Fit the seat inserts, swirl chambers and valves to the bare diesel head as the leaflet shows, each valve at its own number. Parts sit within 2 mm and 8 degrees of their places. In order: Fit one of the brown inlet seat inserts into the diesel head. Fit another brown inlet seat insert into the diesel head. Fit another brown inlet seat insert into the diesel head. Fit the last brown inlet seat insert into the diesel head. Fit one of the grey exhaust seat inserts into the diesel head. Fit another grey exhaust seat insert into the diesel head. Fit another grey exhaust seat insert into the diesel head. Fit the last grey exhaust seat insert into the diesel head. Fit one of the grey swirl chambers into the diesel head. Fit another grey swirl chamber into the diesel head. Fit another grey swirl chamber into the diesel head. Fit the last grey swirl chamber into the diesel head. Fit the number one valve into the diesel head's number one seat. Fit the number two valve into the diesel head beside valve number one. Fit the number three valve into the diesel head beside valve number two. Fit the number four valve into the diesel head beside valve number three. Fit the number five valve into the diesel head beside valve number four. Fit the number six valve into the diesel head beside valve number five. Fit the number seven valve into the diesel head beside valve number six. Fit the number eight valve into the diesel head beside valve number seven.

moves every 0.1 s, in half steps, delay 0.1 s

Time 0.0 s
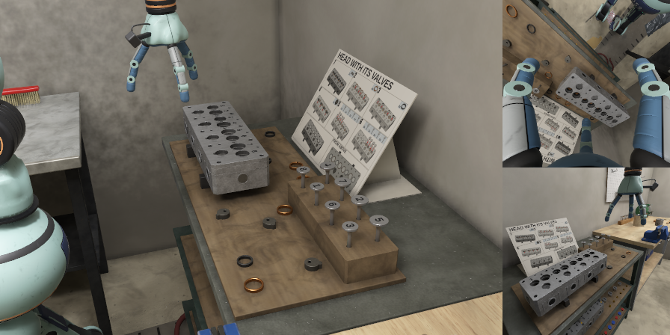C527 R456588521501600500451501587142t500418647i571541647m429541647e371511507

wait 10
R500492500
R501476501e500480500
R501460501501500499500e500460500
R504454501e500448497
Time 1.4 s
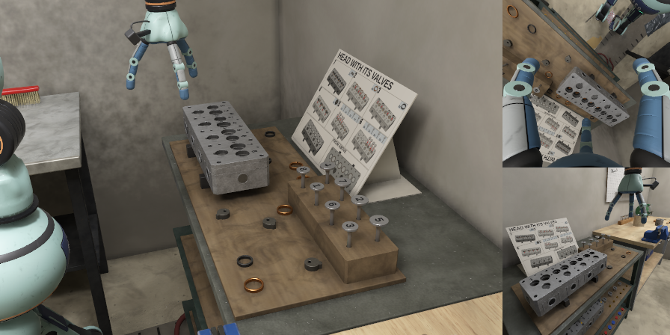C527 R456585521501600500451501587142t500418647i571541647m429541647e371509507

R504462501e501452499
R500474500e504458498
R496490499499500501500e503476500
R496502499
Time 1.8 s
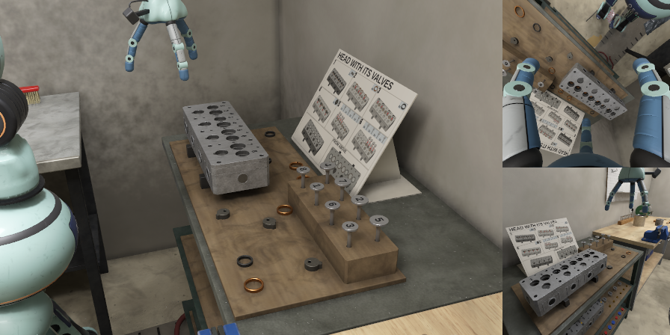C527 R457577521501600500451500587142t500418647i571541647m429541647e371499507

hold
hold
hold
B501500499
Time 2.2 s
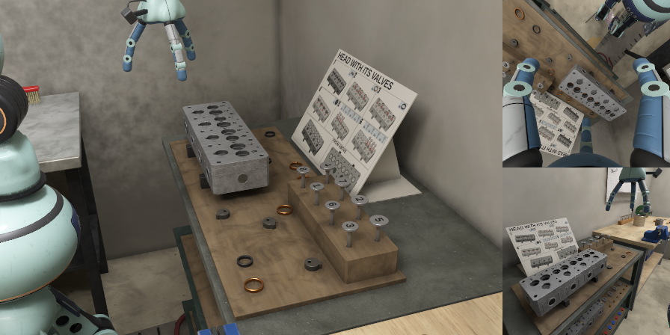C527 R456577521501600500451501587142t500418647i571541647m429541647e371498507

B507499491
B518498475
R504500501 B530497457
B538496446
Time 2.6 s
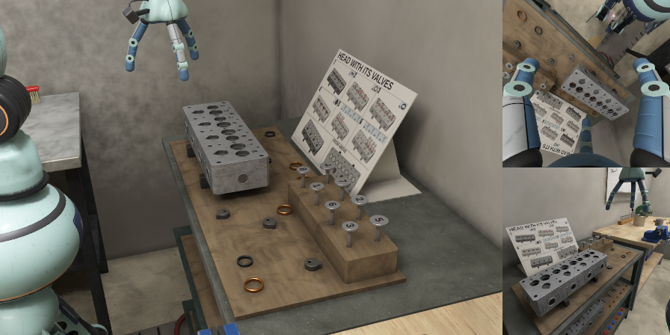C527 R459576519501600500454501589142t500418647i571541647m429541647e374498508

B540495444
B536495448
B526497462
B514499480
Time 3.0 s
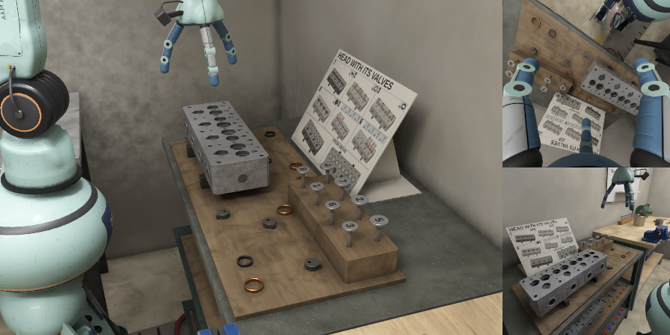C527 R477577511501600500469501595142t500418647i571541647m429541647e391498513

hold
hold
hold
hold
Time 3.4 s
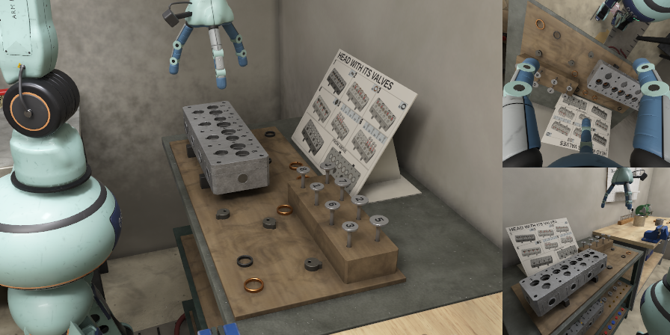C527 R480577508501600500473501596142t500418647i571541647m429541647e394498514

hold
hold
hold
R499498499t500501500i499500500m501500500
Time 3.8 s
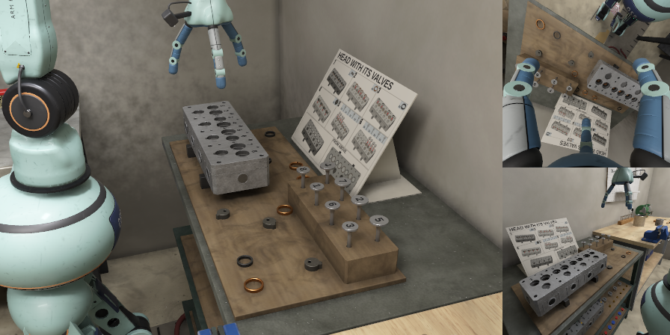C527 R480577508501600500473501596142t500418647i571541647m429541647e394498514

R503492494501504501500t500512500i490494500m510494500
R505488488501508501500
R512508473500510500500t500511499i491495499m509495499
R518532457500510500500t500507499i491495499m509495499
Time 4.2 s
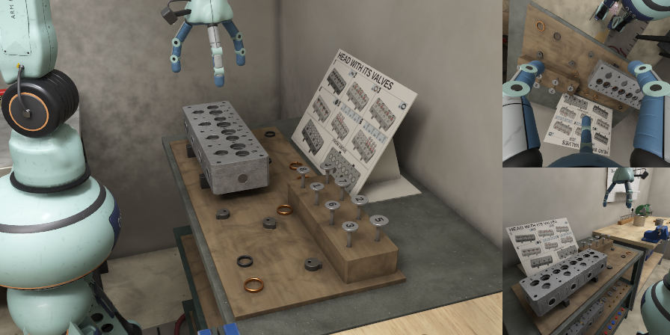C527 R480575507500600500476500597128t500428647i563536647m437536647e395498514

R520546453500508500500t500506500i490494500m510495500
R518552454500508500500t500505500i490494500m510494500
R517552456499510501500t500506500i489494500m511494500
R515552457497510500500t500507500i490494500m510494500
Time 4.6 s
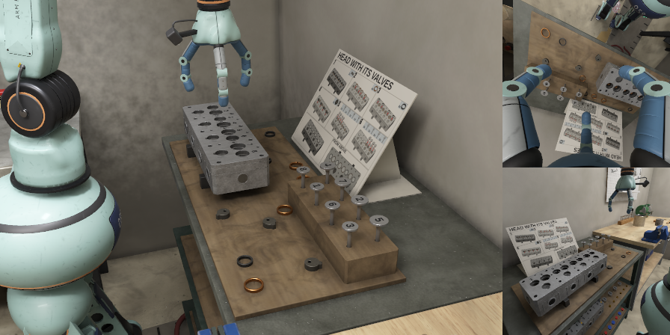C527 R484584497500600501482499598106t500436647i552530647m448530647e402499513

R515552457499510499500t500508500i490494500m510494500
R514554458499510499500t500508500i490494496m510494496
R516556460499508499500t500509500i490494492m510494492
R517554461499508499500t500509500i489494488m511494488
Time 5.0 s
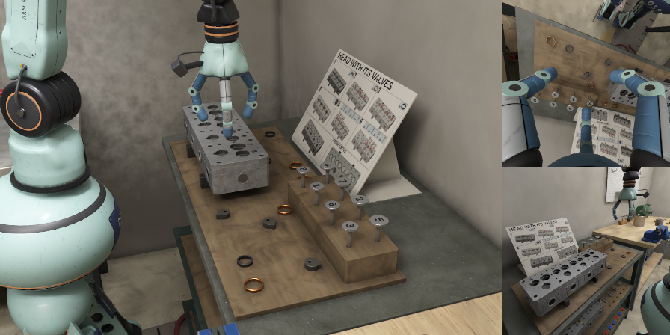C527 R487596487500600500490500600082t500445646i540523646m460523646e410500510

R516554460500510500500t500510499i495497494m505497494
R514556461500510500500t500512493i496498494m504497494
R514556461499510499500t500512489i497498496m503498496
R514556461499510499500t500511489i499500499m501499499
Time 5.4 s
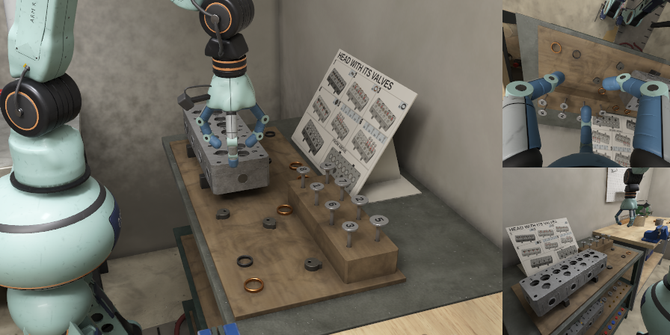C527 R490609479499600501497499600058t500458645i530517636m470517636e420503506

R514558461499508499500t500510497i492496496m508496496
R514558464499508499500t500498502i499500499m501500499
R514558464499510499500t500499499i500500499m500500499
R514558464500510500500t500502496i497498498m503498498
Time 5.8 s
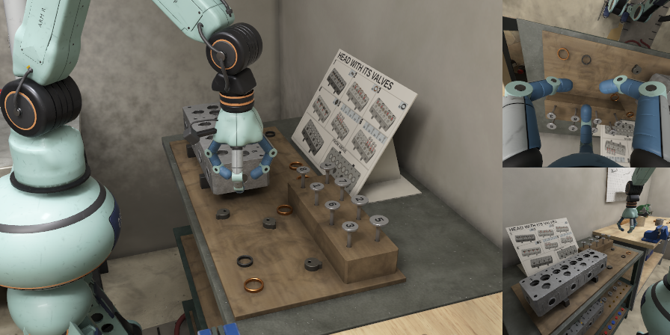C527 R493622470500600500504500600042t500469637i524514632m476514632e430508500

R513558466500508500500t500502496i502501501m498501501
R513558466499508499500t500501498
R512560467499510499500t500499499
R512562470499510499500
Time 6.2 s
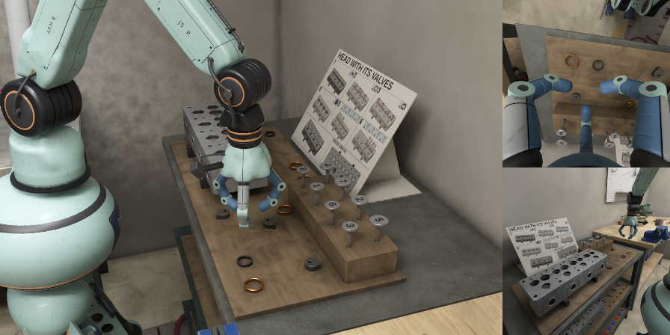C527 R496635462500600501510499599044t500469633i526515632m474515632e439514493

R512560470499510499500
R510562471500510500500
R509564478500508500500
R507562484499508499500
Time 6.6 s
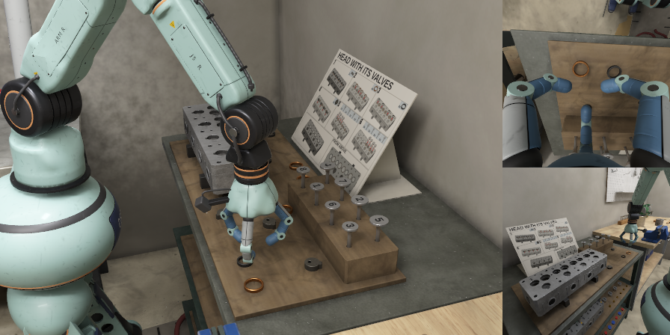C527 R499648455500600501518499598047t500469633i527516633m473516633e448522486

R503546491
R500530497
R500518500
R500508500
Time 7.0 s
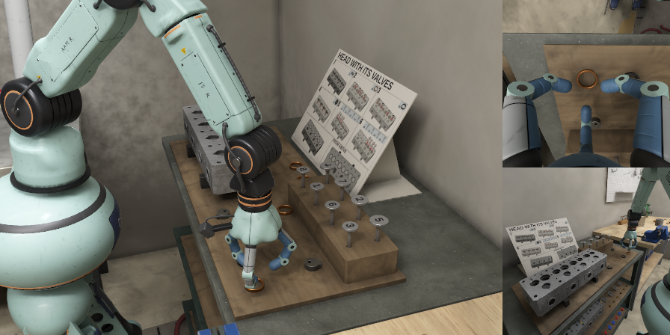C527 R499659453500600500522500598047t500469633i527516633m473516633e453529483

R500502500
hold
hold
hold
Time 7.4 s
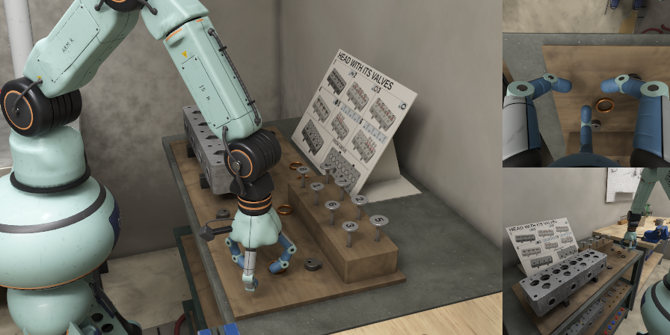C527 R499660453500600500522500598047t500469633i527516633m473516633e454529482

R500486500
R501472501
R502458507
R503458511
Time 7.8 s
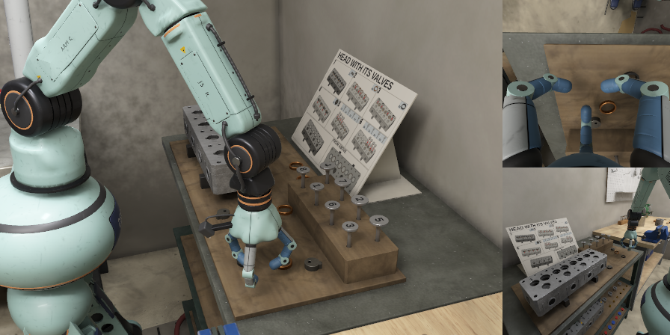C527 R500657453500600500522500598047t500469633i527516633m473516633e452527483

R506492514
R505532513
R503542508
R501532501
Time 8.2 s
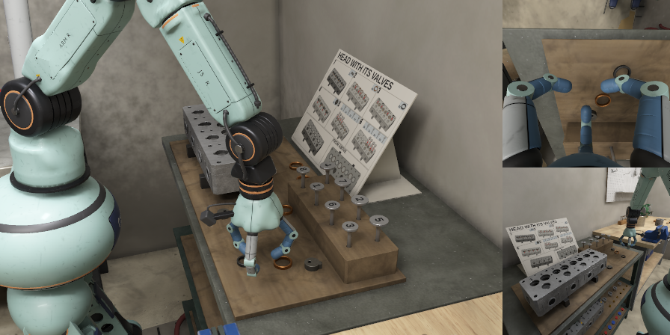C527 R500655456500600500522500598047t500469633i527516633m473516633e452526485

R500518500
R500508500
hold
hold
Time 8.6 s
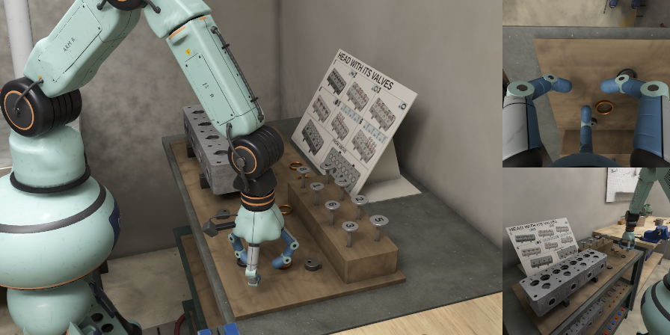C527 R501660456500600500522500598047t500469633i527516633m473516633e454529484

hold
R500486500500496500500
R502472504500492500500
R513460518500490500500
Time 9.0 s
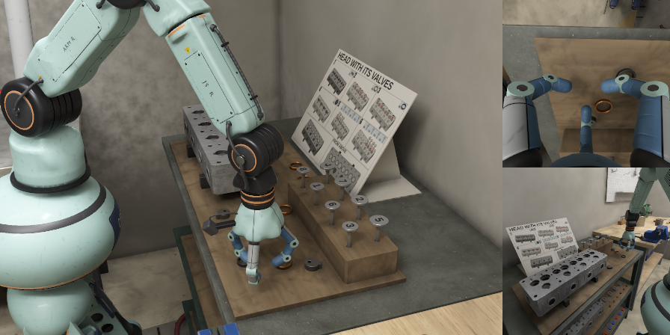C527 R501658456500600500520500598047t500469633i527516633m473516633e454528484

R527458533500488500500
R537472545500488500500
R540494551500488500500
R537522545501488501500
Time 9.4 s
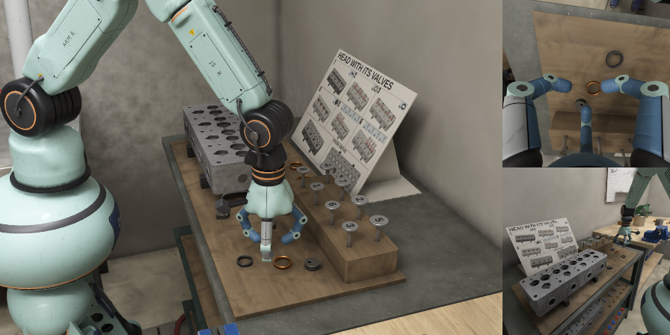C527 R507651464500600500511500599047t500469633i527516633m473516633e452525489

R528540534501490501500
R515538519500494500500
R504528507
R500516500
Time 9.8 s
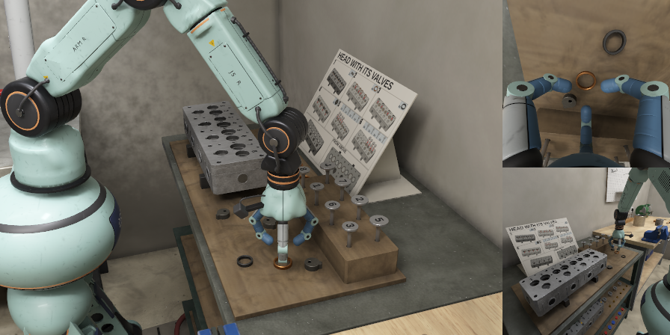C527 R512658470499600500505500600047t500469633i527516633m473516633e458530492

R499508499
R500504500
hold
R500500500
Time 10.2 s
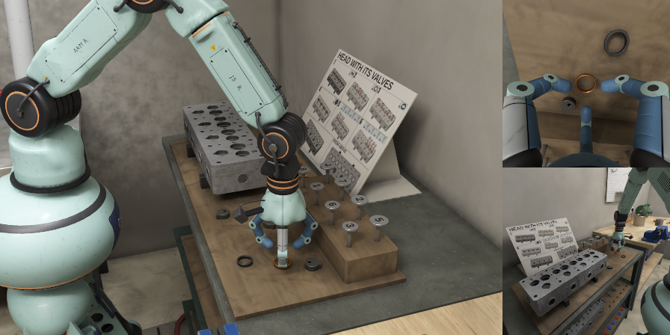C527 R512660470500600500505500600047t500469633i527516633m473516633e460532492

hold
R500502500
R500512500
R500522500i500499500m501500500
R501526499t500503499i494496497m506497497
R501526499t500504500i496497500m504497500
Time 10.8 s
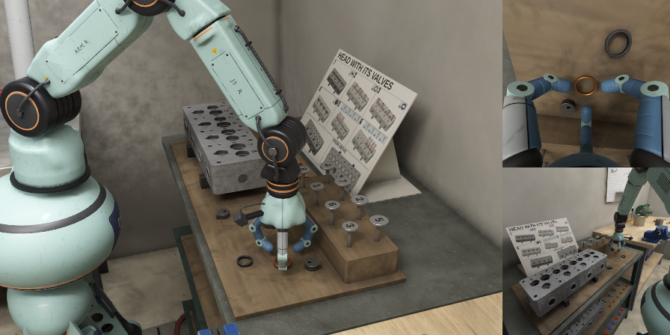C527 R512663470500600500505500600047t500469633i527516633m473516633e461533491

R500520500t500510500i496498500m504497500
R500512500t500506500i497498501m503498501
Rt500505500i496498500m504498500
Rt500498500i499500500m502499500
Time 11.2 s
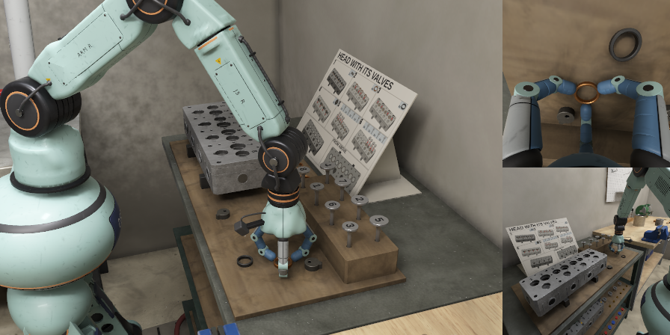C527 R512667470500600500505500600034t500476633i523513632m478513632e463536491

Rt500506496i490494494m510495494
Rt500513491i481489486m519489486
R500502500t500514492i480488486m519489486
Rt500512494i483490489m516491489
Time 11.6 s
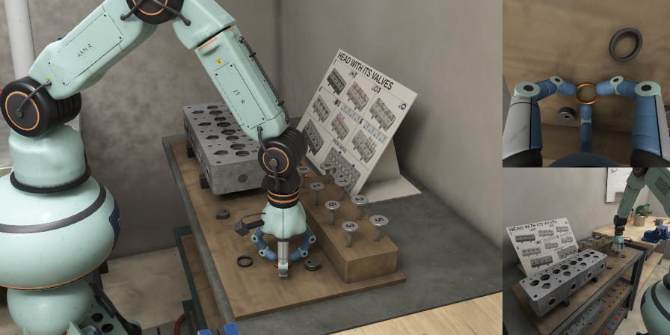C527 R512667470500600500505500600031t500477631i522512632m480512631e463536491

hold
Rt500514492i480490486m517489487
Rt500515491i478489485m519488486
Rt500516490i477488483m520487484
R500500500
R500496500i477489484m519487485
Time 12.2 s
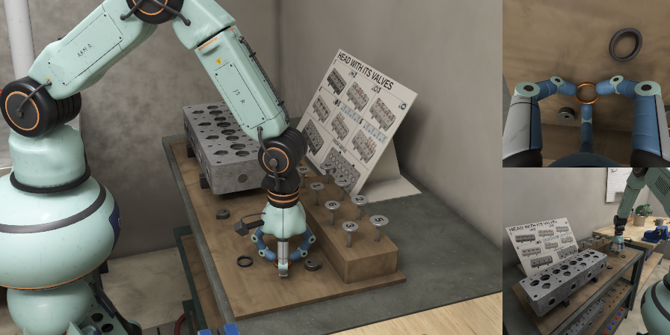C527 R512667470500600500505500600031t500477632i522511632m481512631e463536491

R499488501500502500500t500514491i479490486m517488487
R499476507500504500500t500510494i484493490m512490491
R496468516500504500500i484493491m512490492
R490460534500504500500
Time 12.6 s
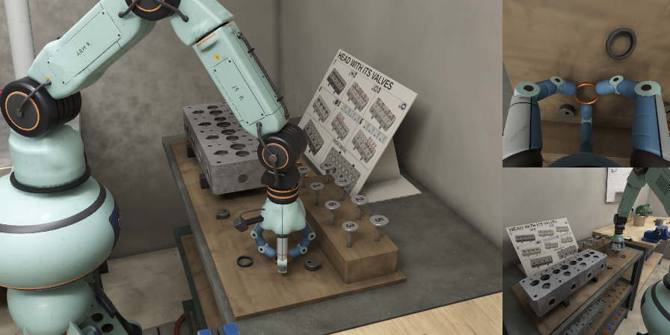C527 R512664471500600500506500600031t500477632i522511632m481512631e461534491

R483454553500504500500i485493491m512491492
R477454569500504500500
R474454577500504500500
R474456580501504501500i484492491m513490491
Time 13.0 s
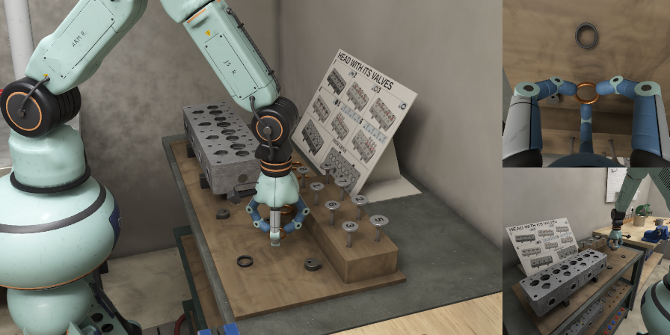C527 R509655482500600500510500600031t500477632i522512632m480511632e455525499

R473460582501504501500t500512493i483491489m515489489
R475462583501504501500t500513492i481490487m517488487
R475462583501504501500t500514491i480490486m517488486
R473464584
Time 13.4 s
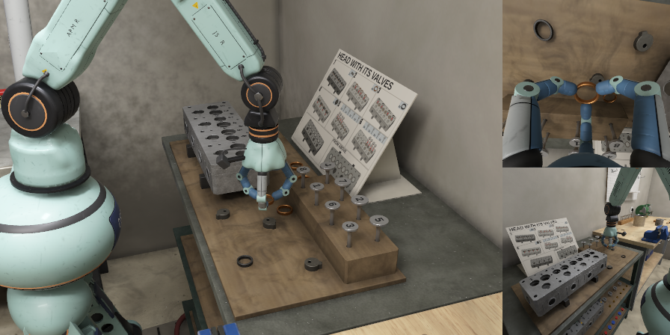C527 R504646500500600500513500599031t500477632i522511632m480511632e447517508

R473466584501502501500i480490487m517488487
R473468584501504501500
R472470586501504501500
R473470587501504501500
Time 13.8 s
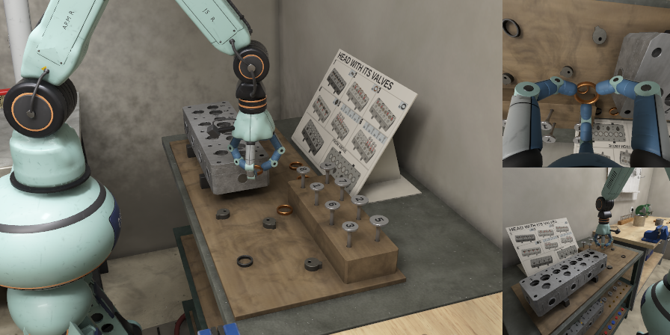C527 R498638519500600500515500599031t500477632i522511632m480511632e439511517

R473472587500504500500
R473476587500504500500
R473482587501504501500
R476492576t500513492i481490487m516488488
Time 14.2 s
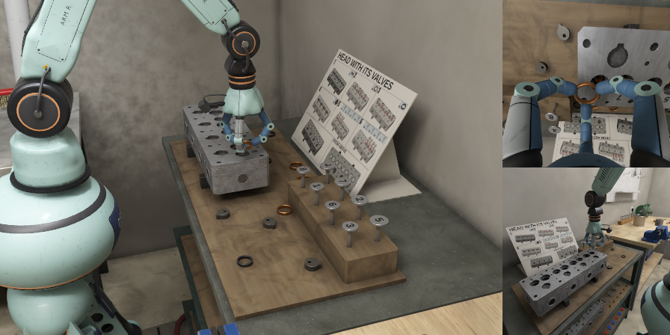C527 R492632539501600499518501598031t500477632i522511632m480511632e432508523

R482504560501502501500
R491518536501504501500t500512493i483491489m514489489
R498526511503504500500t500510494i485492491m512490491
R499520501t500509494i486494492m510491492
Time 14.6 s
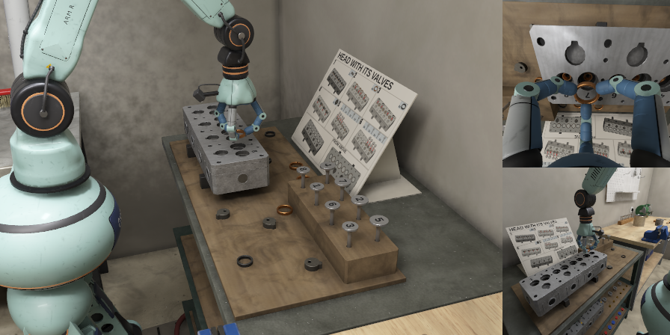C527 R489632552500600499521501598031t500477632i522511632m480511632e431509528

R500510500
R500506500
hold
hold
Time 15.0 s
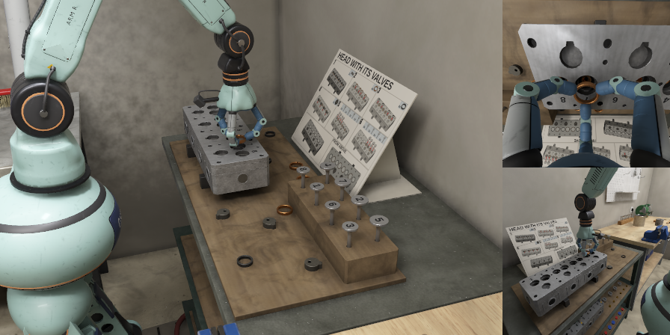C527 R489636552500600500522500598031t500476632i521512632m479511632e433510529

Rt500510494i487492491m512491491
hold
hold
R499506499
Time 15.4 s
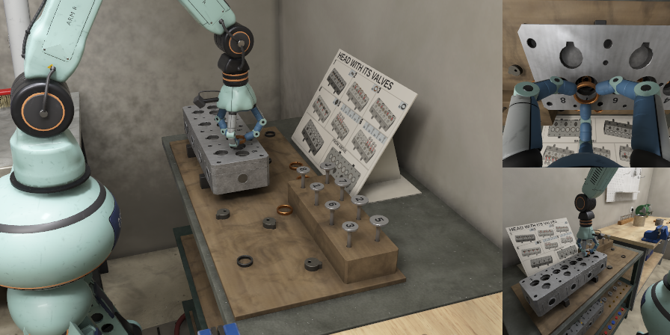C527 R489636552500600500522500598031t500476632i521511632m480511632e433510529

R496512499
R497512500
R500510500
R500508500
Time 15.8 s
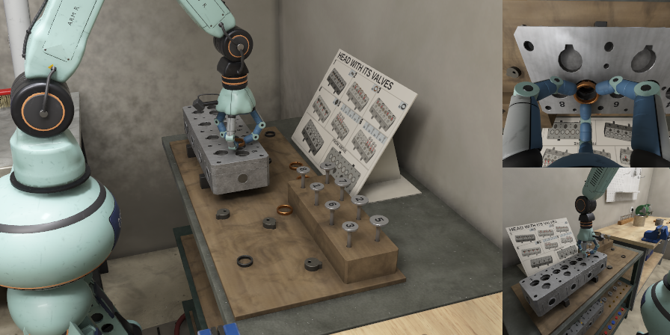C527 R488638552500600500522500598031t500476632i521511632m480510631e434511529

R500506500
hold
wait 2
Rt500506497i493496496m506495496
R500498500t500499500i499500500m501500500
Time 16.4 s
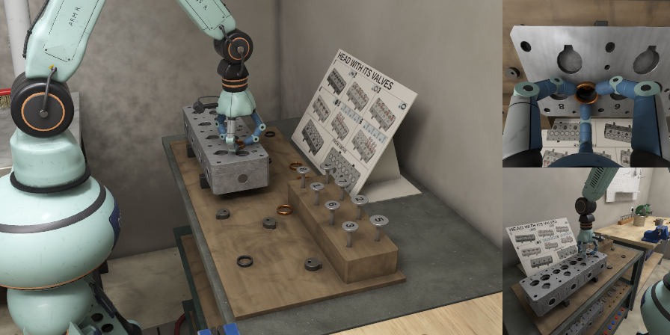C527 R488639552500600500522500598031t500476632i521511632m480510631e435511529

Rt500498500i502501500m498501500
Rt500496500i504502500m497502500
hold
Ri502501500m497502500
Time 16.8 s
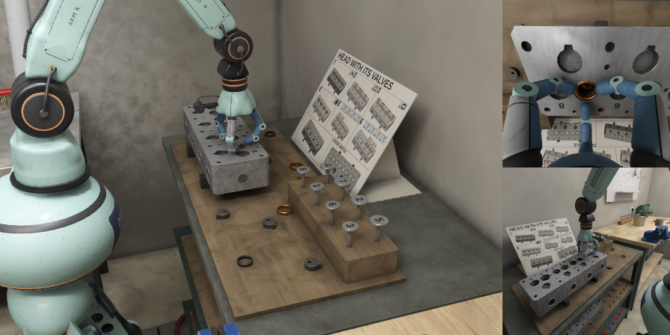C527 R488639552500600500522500598034t500474632i522512632m478511632e435511529

R500498500500498500500t500495501i504503501m495504501
R501486499500486500500t500492507i514509515m485509515
R503472494500472500500t500477514i519512513m481512513
R512460478500466500500t500477512i517510510m483510510
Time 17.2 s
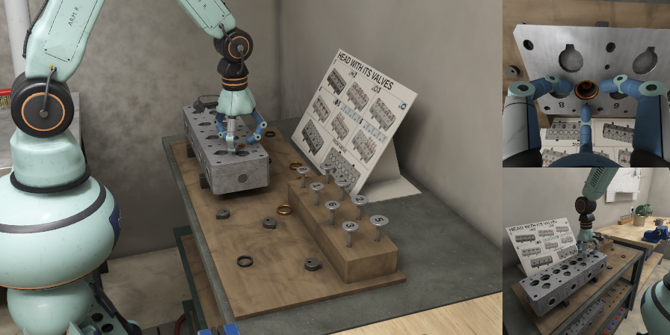C527 R488637552500600500517500599048t500468634i529516636m472516636e434510529

R523456458500464500500i512507503m488507503
R534472434500464500500m493504502
R545492416500464500500
R551510411500464500500t500498499
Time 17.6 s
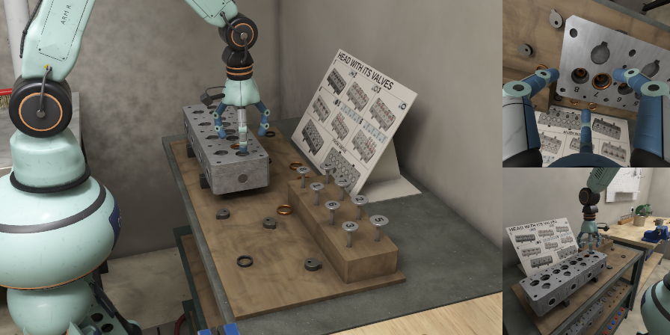C527 R493629543500600501490499600092t500446647i547527646m453527646e431508524

R551524411499464499500t500499500
R548538413499464499500
R545546419499466499500
R540558425499466499500
